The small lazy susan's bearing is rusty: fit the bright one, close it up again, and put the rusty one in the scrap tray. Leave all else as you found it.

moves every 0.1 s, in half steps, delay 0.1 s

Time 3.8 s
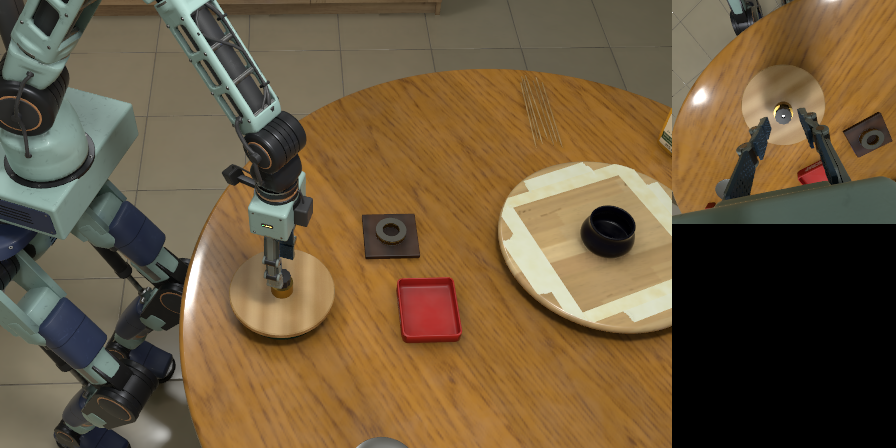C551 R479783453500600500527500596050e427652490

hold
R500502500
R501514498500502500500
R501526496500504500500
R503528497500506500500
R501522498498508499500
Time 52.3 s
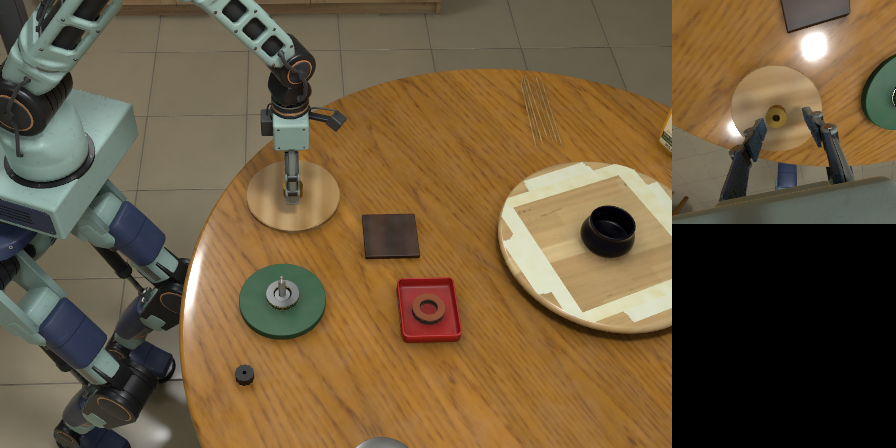C551 R481798514499600499507499400065e435657487

R499530510
R499520502
R500512500
hold
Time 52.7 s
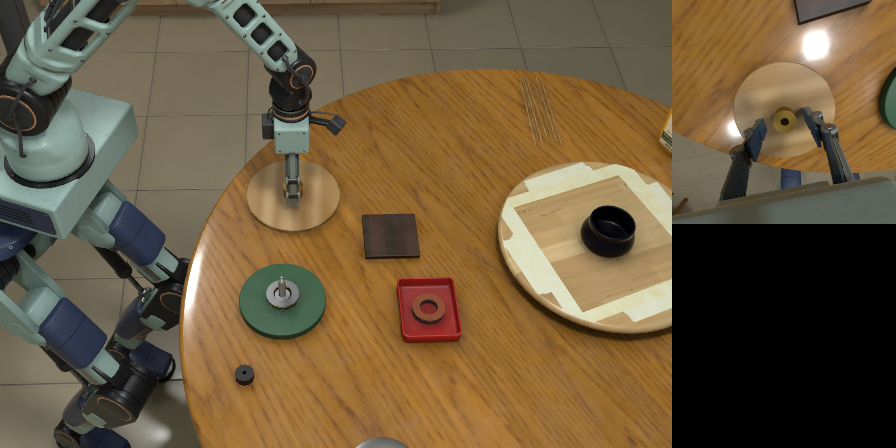C551 R481802515499600500507500400065e438660489

R500502500
R500500500501500498460
R500500500501500498460
R500500500500500500460
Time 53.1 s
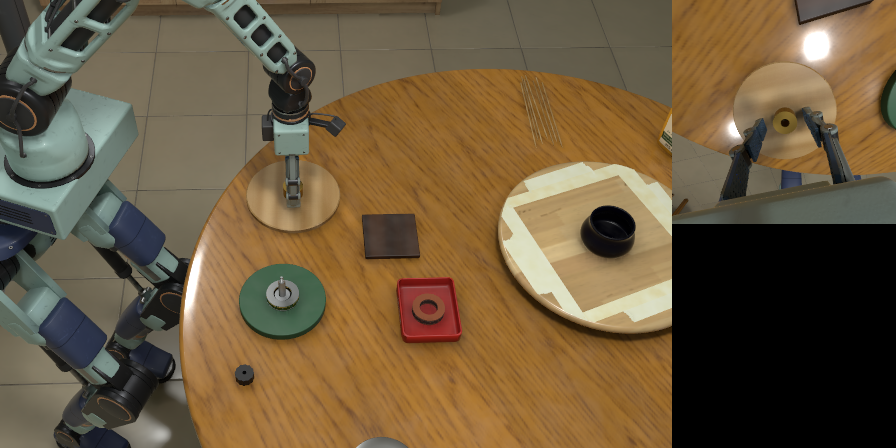C551 R481802515500600500507500400058e438660489

R501500498500500500460
R500500500500500500460
R500500500500500500490
R500500500500500500490
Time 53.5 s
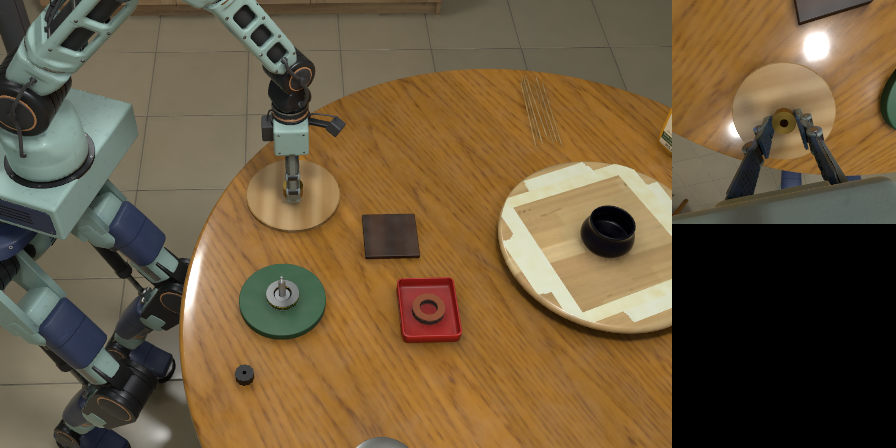C551 R481802515500600500506500400037e438660489

R500500500500500500490
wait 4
R500484500
R500464500
R500434494
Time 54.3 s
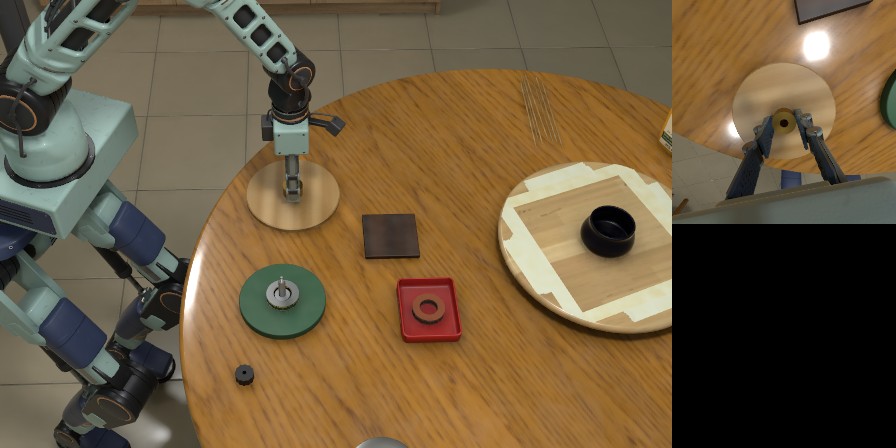C551 R481800515500600500507500400037e436658488

R498412483
R495410455
R495426426
R496446406
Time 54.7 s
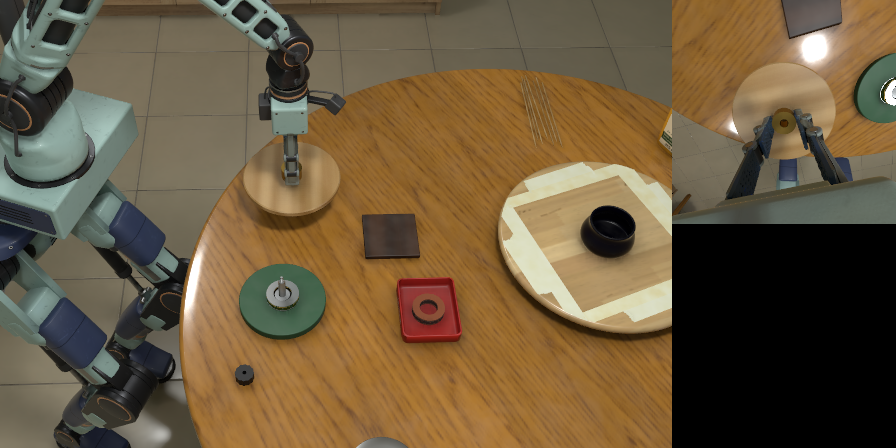C551 R481783508501600500507500400037e421649484

R495466395499500502500e462488463
R494482391
R495492387
R495498389
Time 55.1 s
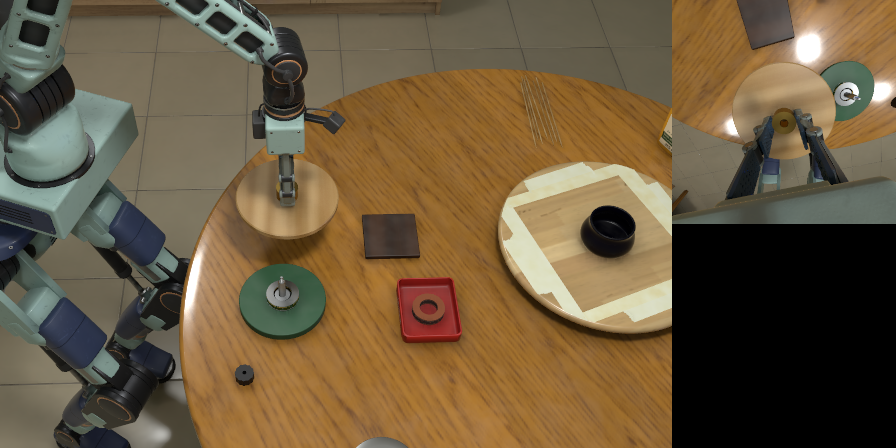C551 R480777485500600501507501400037e414648476

R495500387
R495502395
R496506408
R497510433
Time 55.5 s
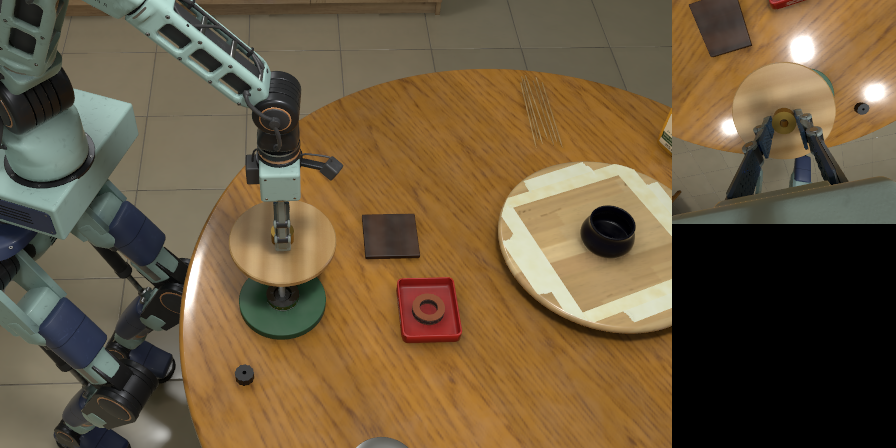C551 R479778459500600501507501400037e413650468

R499514458
R498512483
R499506496
R499500502
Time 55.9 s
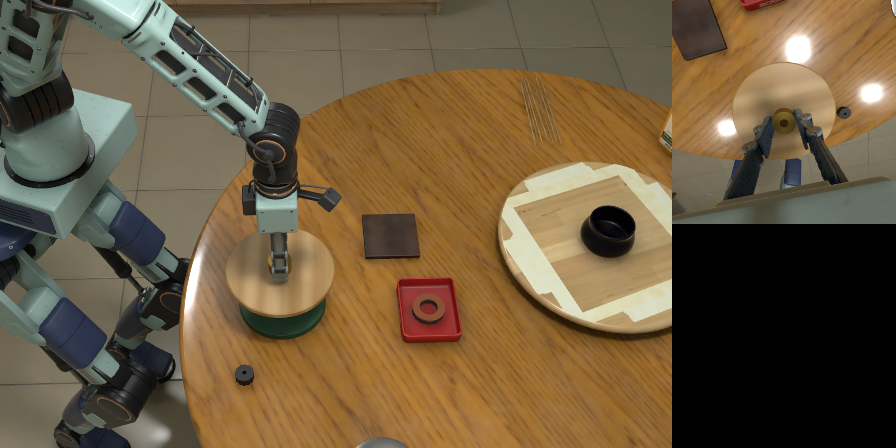C551 R479781454500600500507500400037e414651465

hold
hold
hold
R500508500
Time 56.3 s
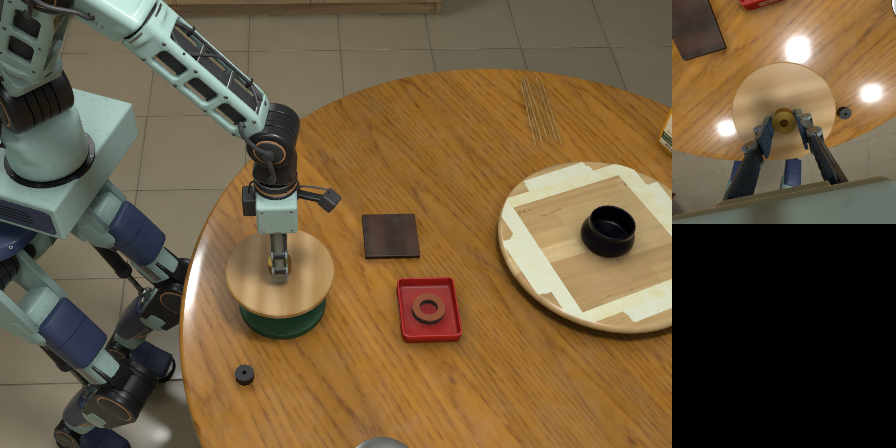C551 R479781454500600500507500400037e414651465

R500518500
R500522500
R500522500
R500528500
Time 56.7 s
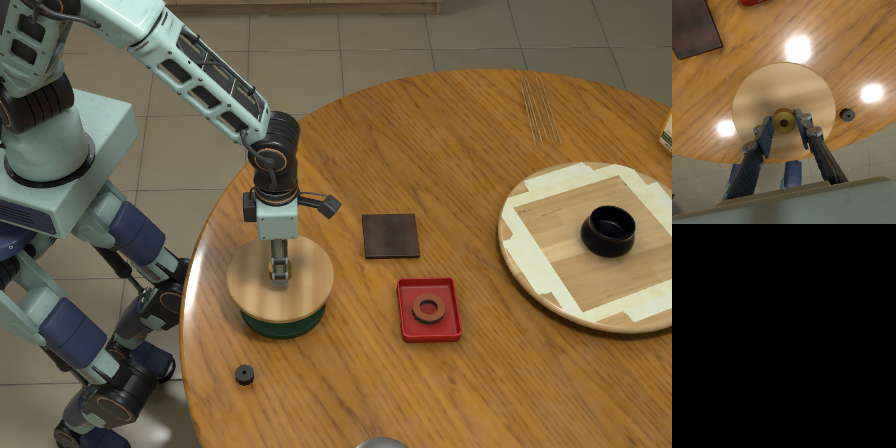C551 R479786454500600500507500400037e417653463

R502536501
R499538502
R499534502
R499522502
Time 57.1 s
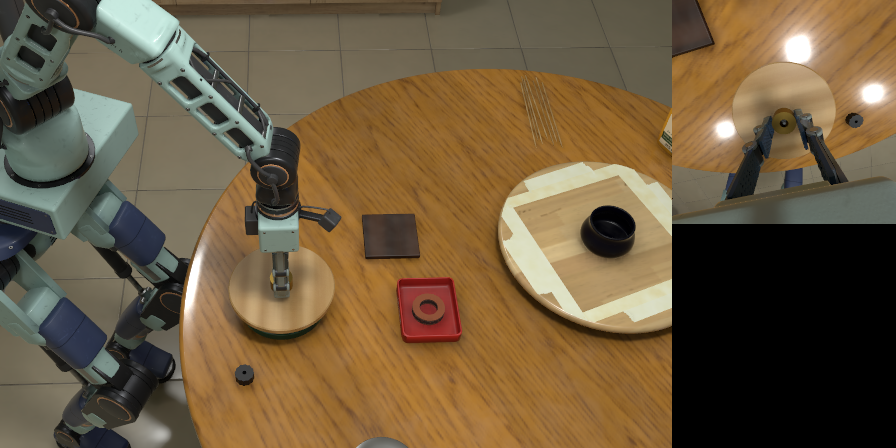C551 R479794454500600500507500400037e422657461

R499512502
hold
hold
R499504502500500500515
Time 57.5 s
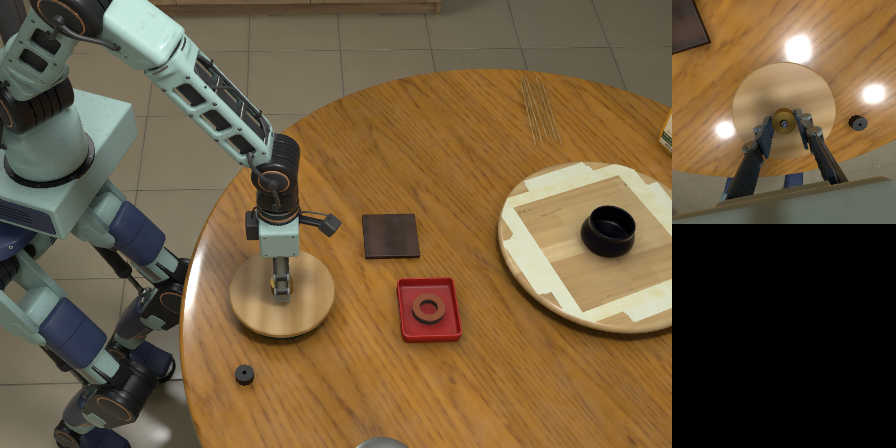C551 R479795454500600500507500400037e423657461

hold
hold
hold
R498490499
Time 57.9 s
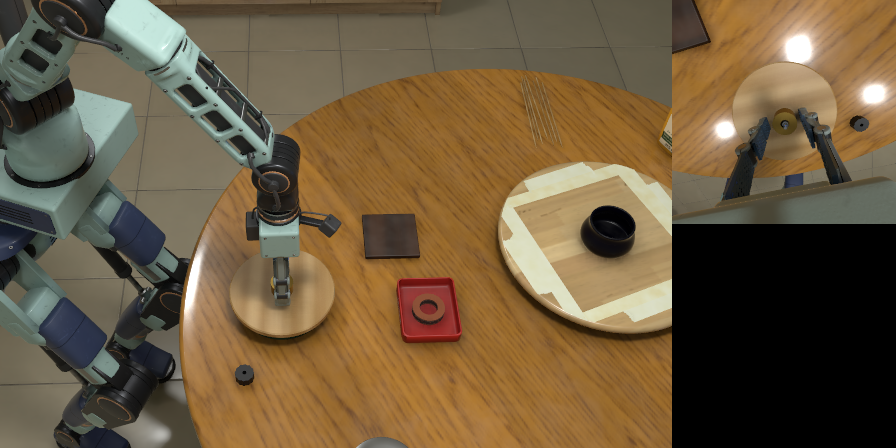C551 R479795454500600500507500400052e423657461

R498476499
R499460498500498500500e474484503
R498450493500496500500e468482504
R490452475500478500500
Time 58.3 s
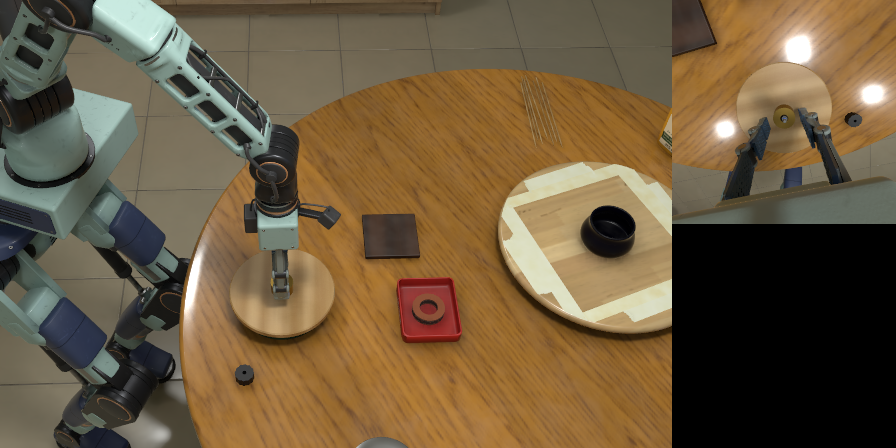C551 R479786453500600500510500401052e418654462

R479466447499448502500
R470484419499422502500
R466494404501406502500
R461506398501396502500
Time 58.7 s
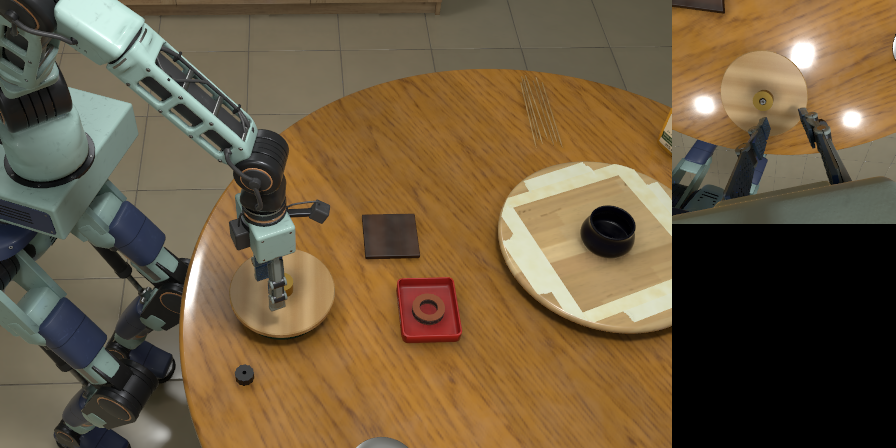C551 R473783438500600500558500418052e409654454

R462518401500394500500
R467538415500400500500e464542426
R476558436498410499500e478550428
R486564461498434499500
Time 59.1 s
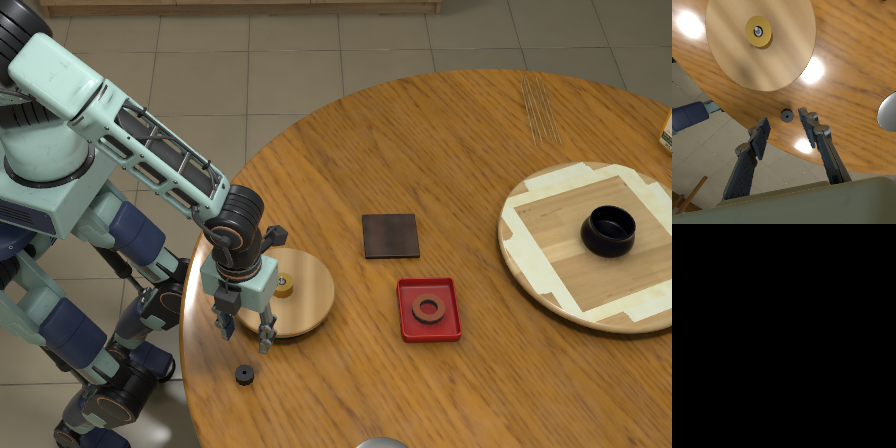C551 R466793418500600501599500485052e402663437

R496550484498468499500
R499532496498490501500
R500518500
R499508502500500500500
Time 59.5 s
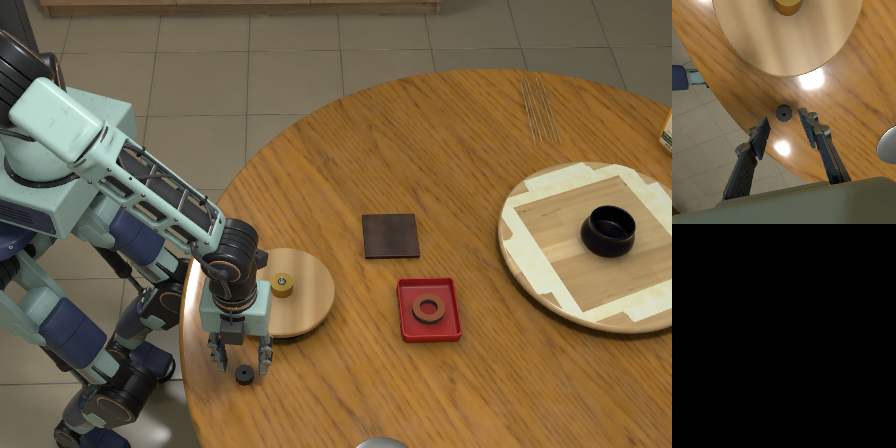C551 R466799417500600500600500494052e404668433

hold
R500500500
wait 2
R501514502
R501528502
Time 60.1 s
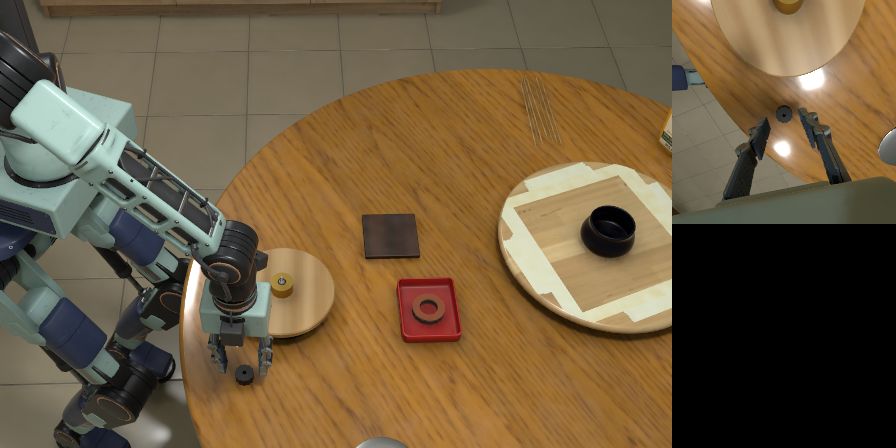C551 R465799417500600500600500494052e404669432

R501530502
R500522500
R500514500
R502508501500500500460
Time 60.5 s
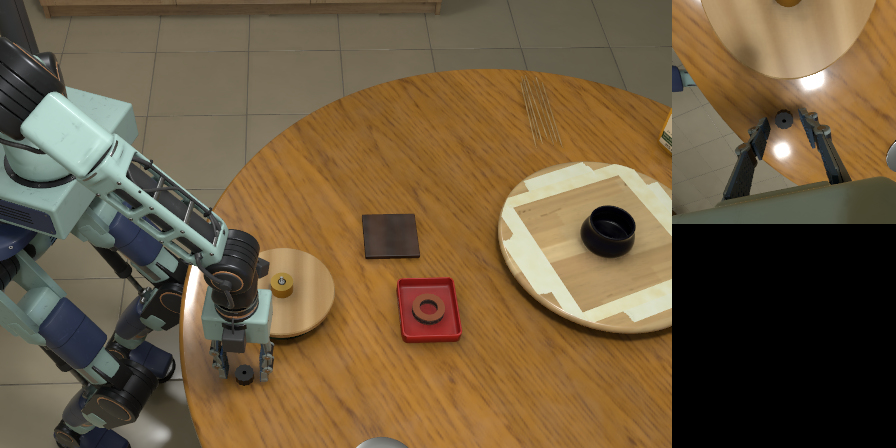C551 R465805418500600500600500494052e407671431

R502502501500500500460
R500500500500500500460
R500500500498500499460
R500500500500500500466
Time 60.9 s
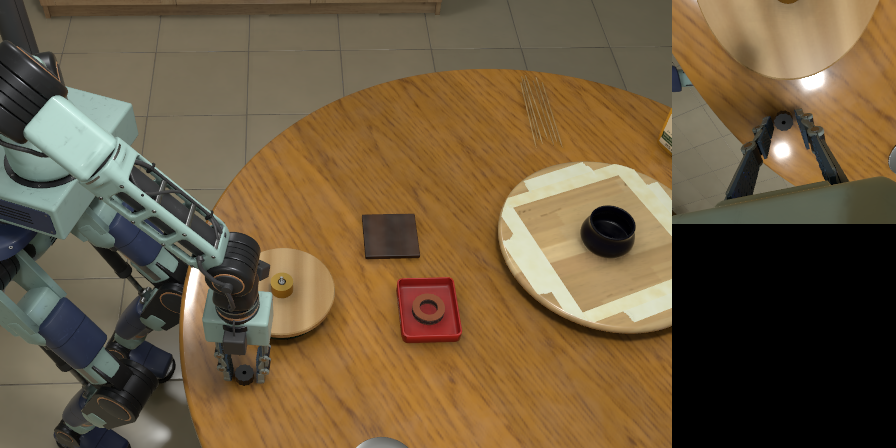C551 R466806418500600500600500494029e407671431

hold
R498498499500500500500
R500486500
R500470500500498500500
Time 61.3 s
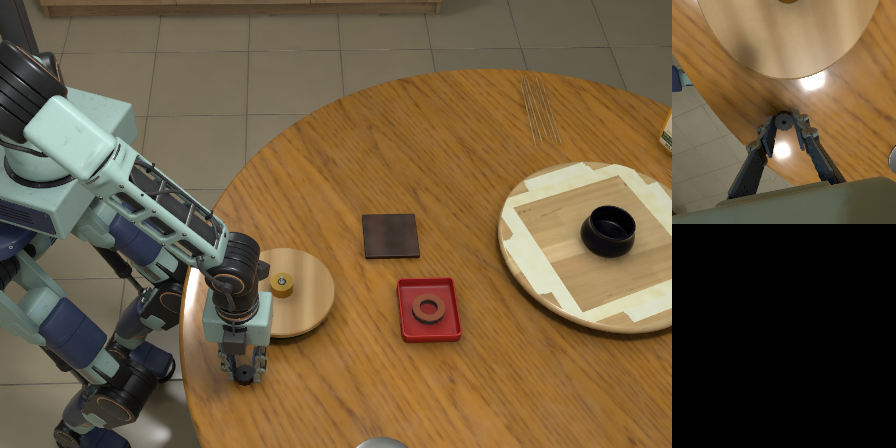C551 R466804418500600500600500494029e406671431

R501448504500486500500
R503430511500470500500
R509422527500444500500
R517424546501422502500
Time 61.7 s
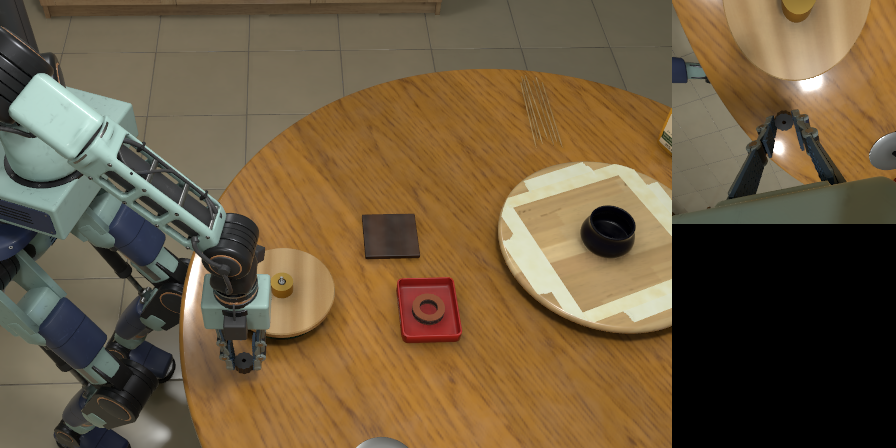C551 R467791420500600499598500517029e400664436

R527442567501408502500e483488508
R533466584501404502500
R536488590502406501500
R537498593502408501500
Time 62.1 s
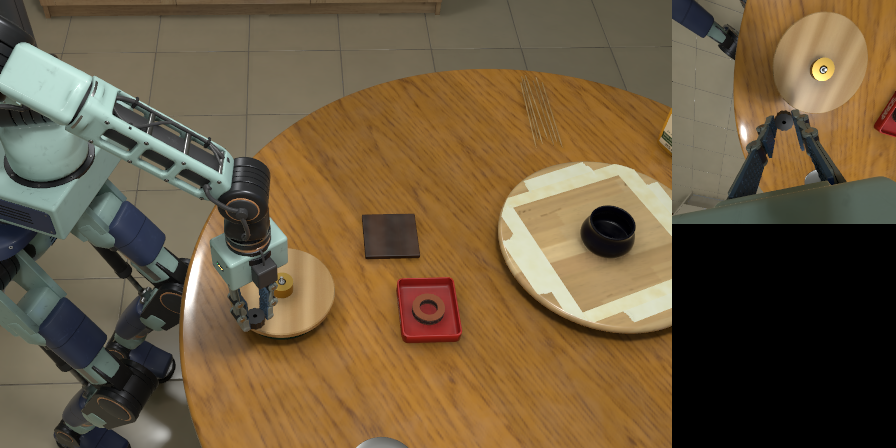C551 R472782435500600499570501571029e400663437

R533504584500418500500
R527506569500436500500
R517510546502462501500
R511512528502484501500
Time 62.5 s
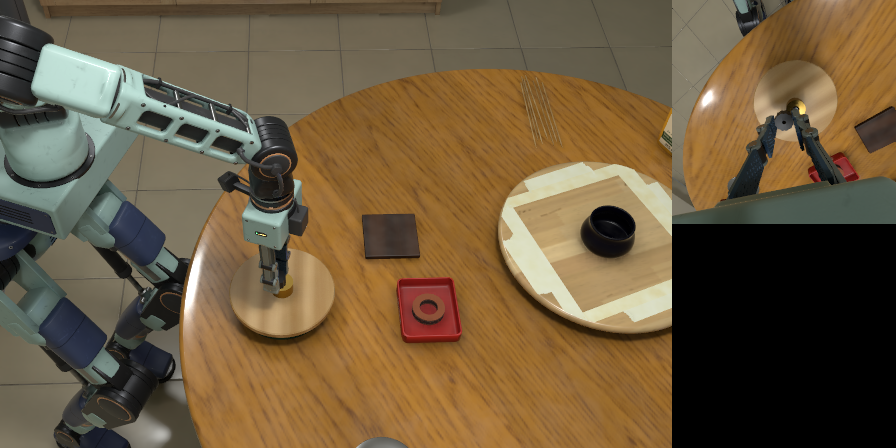C551 R478782452500600499522501597029e407666436

R505510512
R501508502
hold
R500500500501500498500
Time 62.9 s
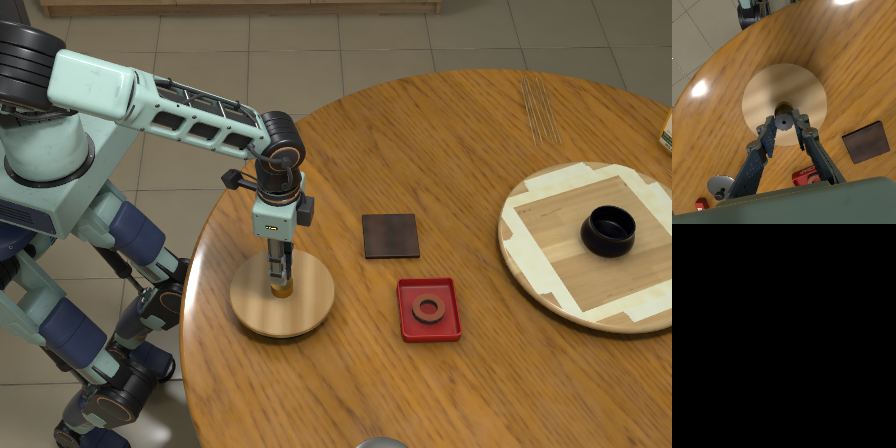C551 R479785454500600500519500598029e408667436

hold
R500500500
hold
R500502500
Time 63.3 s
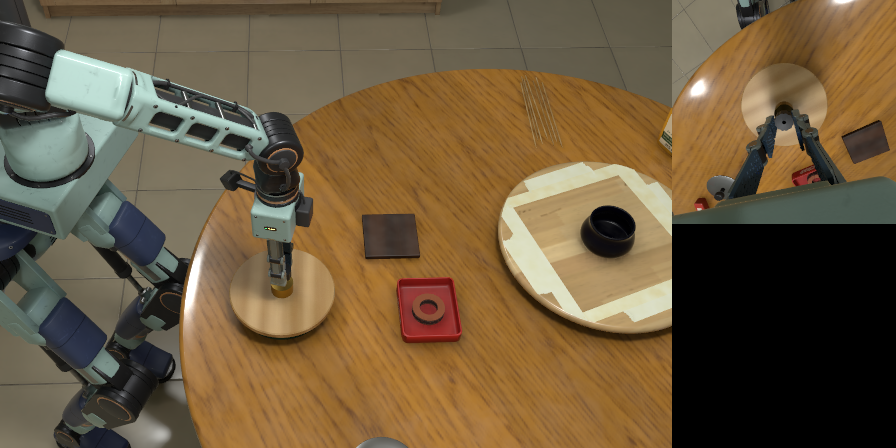C551 R479785454500600500519500598029e408667436

R498504499
R498508499
R500512500
R500510500
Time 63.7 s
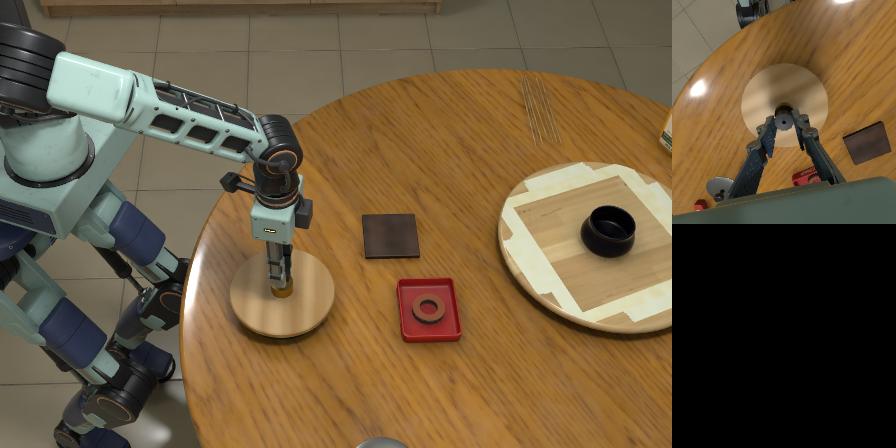C551 R479786454500600500519500598029e408667436

R500508500
R500506500
hold
hold
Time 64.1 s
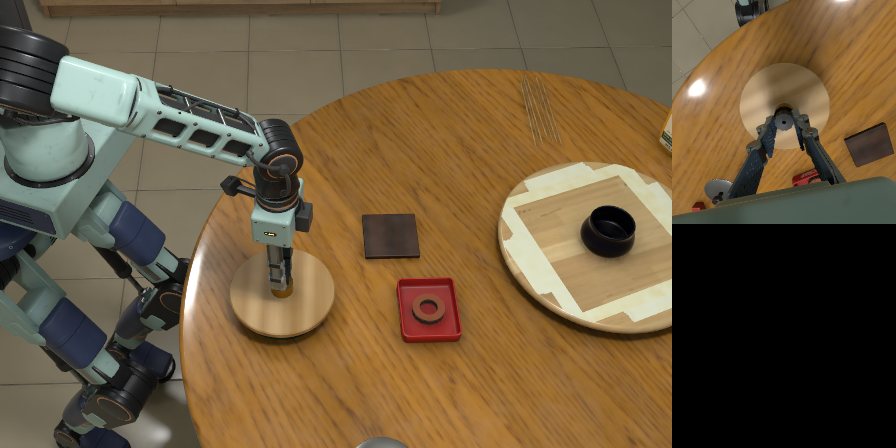C551 R479788454500600500519500598029e409668435

hold
R500504500
R500508500
R500506500
R500506500499506502500
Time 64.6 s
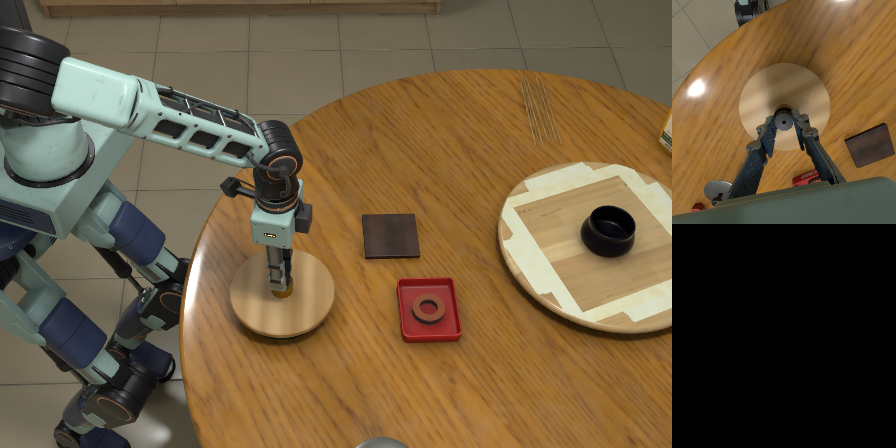C551 R479788454500600500519500598029e409668435

R500506500500534500500e507498506
R500506500500568500500
R502506501500592500500
R502506501500604500500
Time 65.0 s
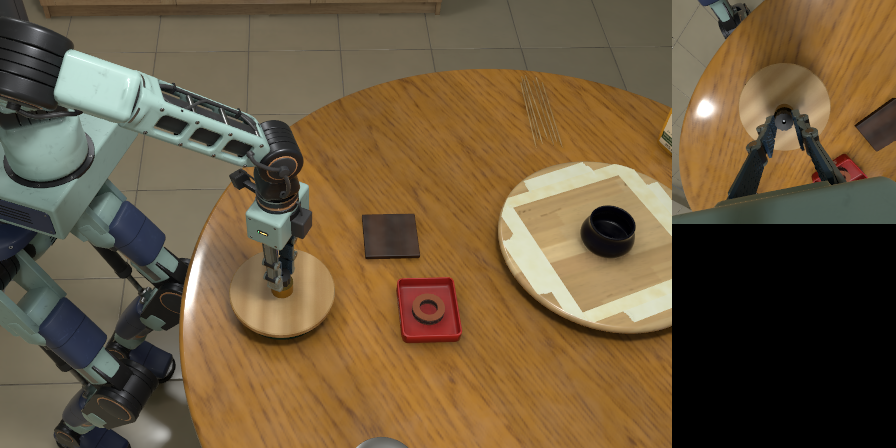C551 R479788454500600500559500581029e411665439

R502506501500610500500
R502506501501610498500
R502506501501612498500
R502506501501612498500
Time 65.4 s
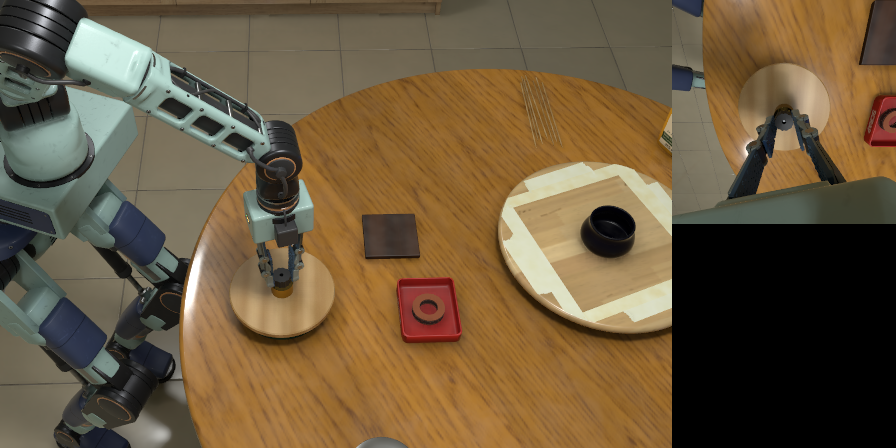C551 R479789454500600500600500501029e414660448

R502506499498610499500
R502504499500612500500e514488533
R502504499501612498500
R502504499499612498500
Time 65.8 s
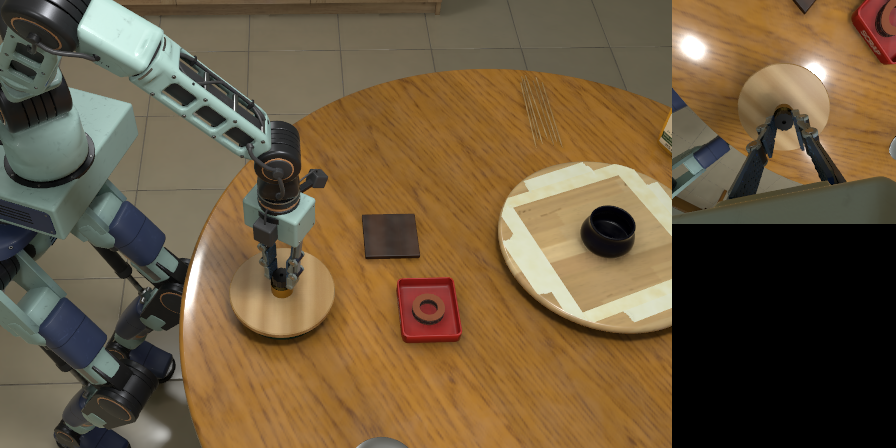C551 R479789454500600501569501427029e417657456

R502504499498610499500
R502504499499612498500
R503502497499612498500
R503502497500612500500
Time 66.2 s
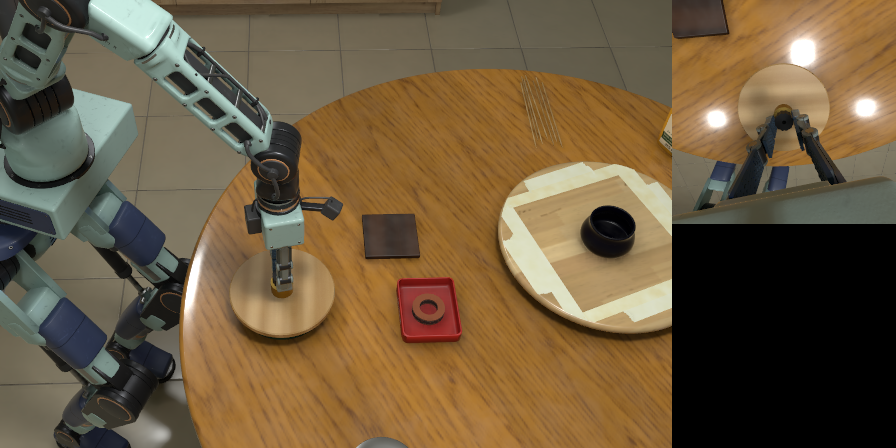C551 R479789454500600500503500400029e420655463

R503502497500612500500
R503502497498612499500
R501500496499612498500e510494525
R501500498499610498500
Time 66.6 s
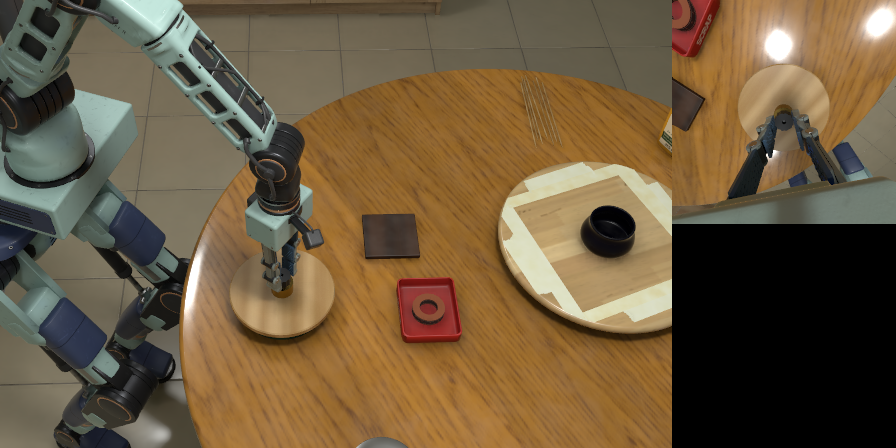C551 R479789453500600501428500430029e422653469

R501500498498612499500
R501500498500612500500
R501498498500612500500
R501498498498610499500
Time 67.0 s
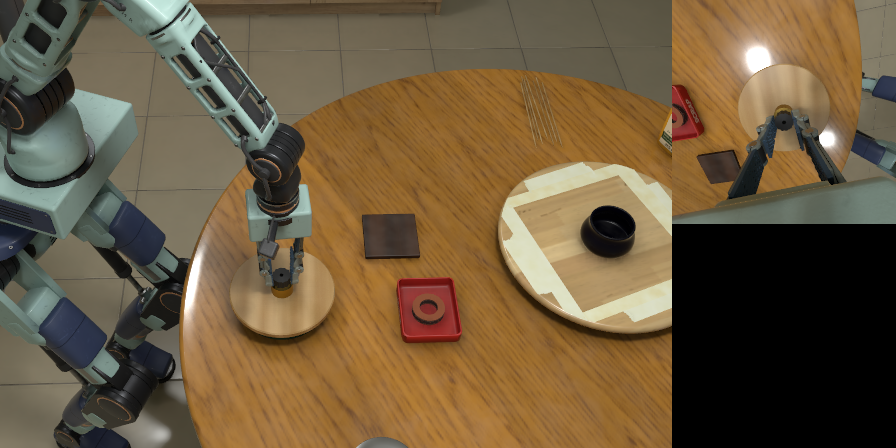C551 R479789453500600500401499517029e425653475

R501496498498608499500
R501496498500610500500
R501496498500612500500
R500496500500610500500
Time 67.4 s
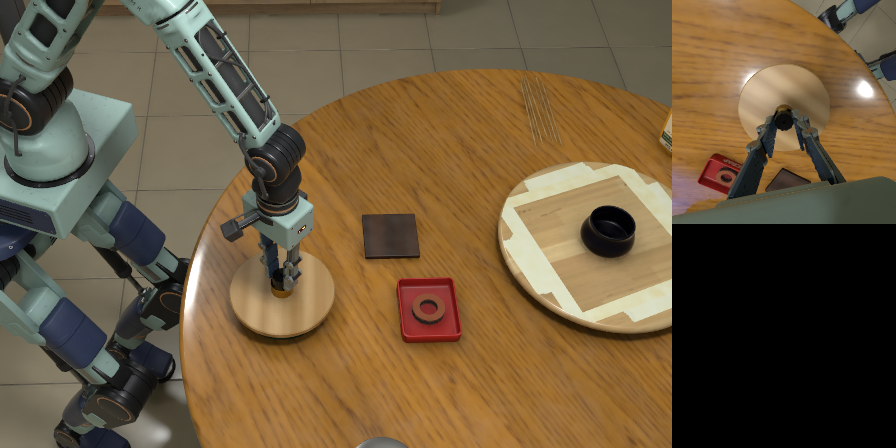C551 R479789453500600500438500578029e427653482

R500494500500610500500e506500524
R500494500500606500500
R500494500500592500500
R500494500500572500500
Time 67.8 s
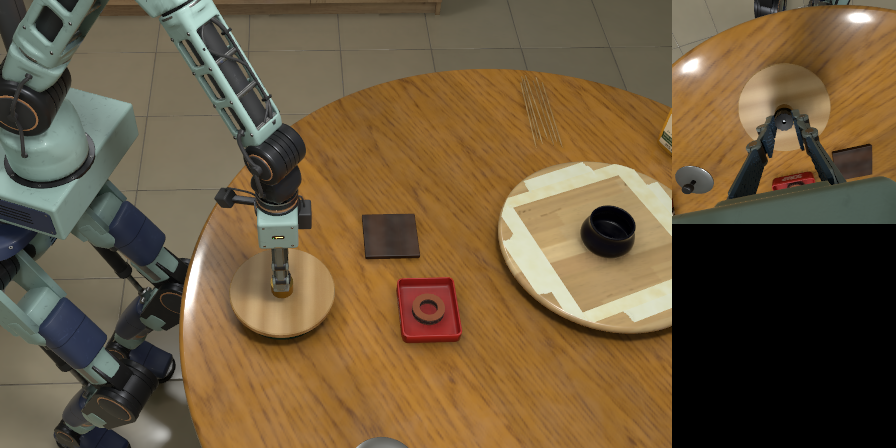C551 R479789453500600500510500600029e429654487

R500494500500548500500
R500494500500524500500
R500494500500510500500
hold
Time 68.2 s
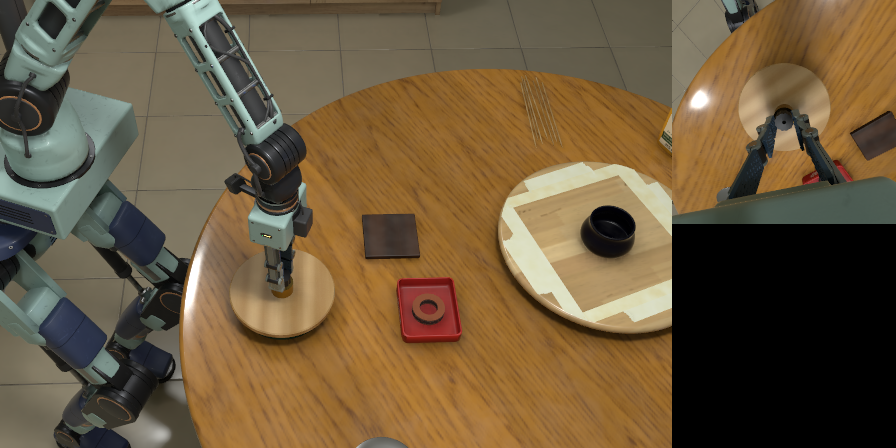C551 R479789453500600500533500594029e430654489

hold
R500494500500500500513
hold
R500496500
hold
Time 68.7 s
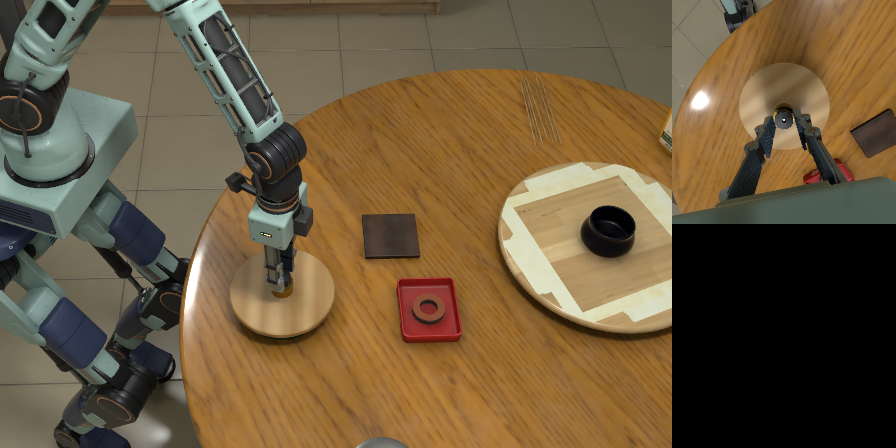C551 R479788453500600500533500594042e430654489

R500502500500494500500
R498502499500466500500
R498502499500432500500
R500502500500408500500
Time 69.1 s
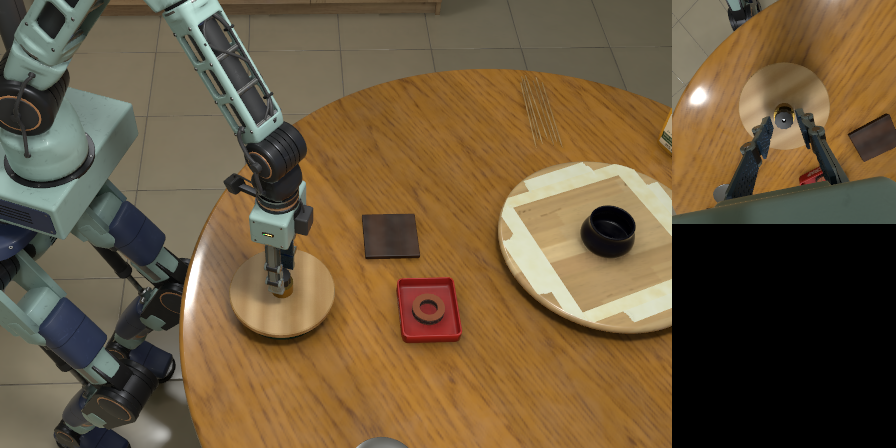C551 R479788453500600500508500600042e429654487

R500502500500396500500
R500500500500392500500
R500500500500390500500
R500502500500390500500e486498467
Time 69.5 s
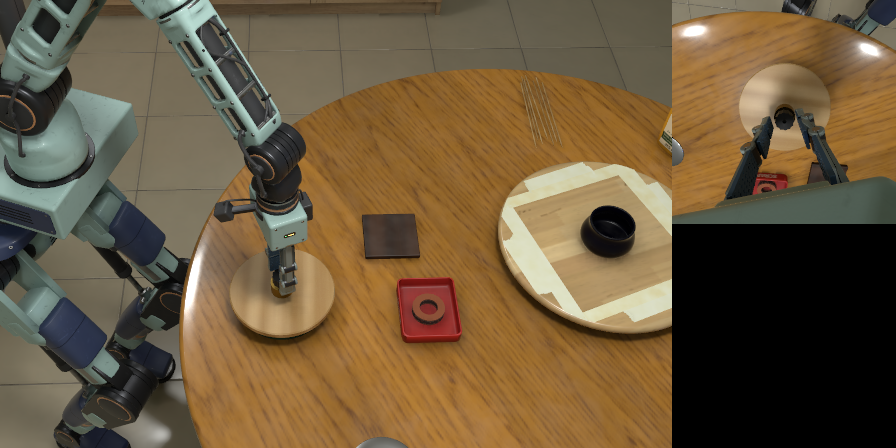C551 R479788453500600500434500575042e427653482

R502502501500390500500
R502500499500390500500
R500500500500390500500
R500502500500392500500
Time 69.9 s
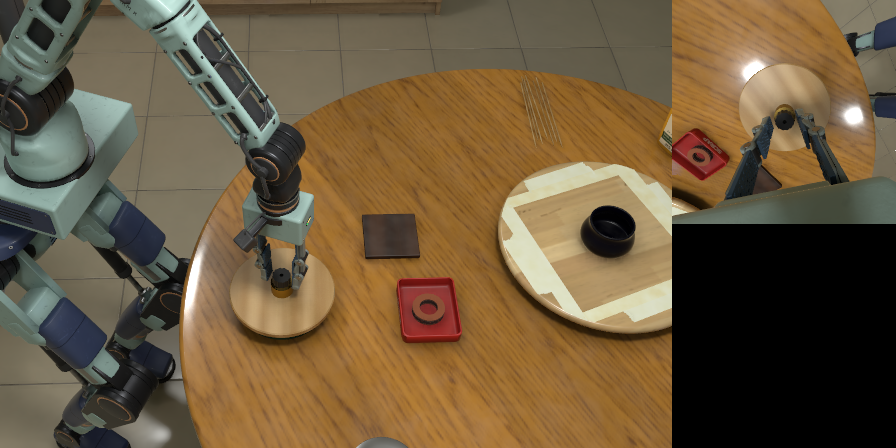C551 R479789453500600500401500512042e425653475

R500502500500390500500
R500500500500390500500
R500500500500390500500e486504467
R500500500499390502500
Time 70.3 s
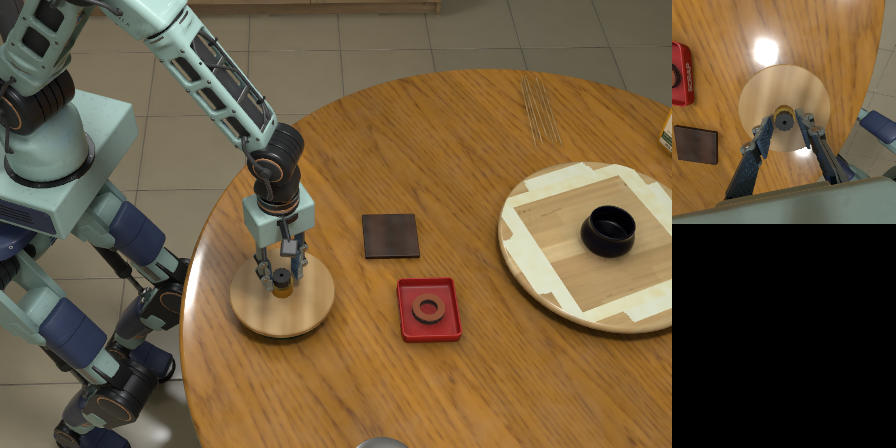C551 R479789453500600500424500435042e422653469

R500500500499390502500
R499500502500392500500
R500500500500390500500
R500500500500390500500e485508465
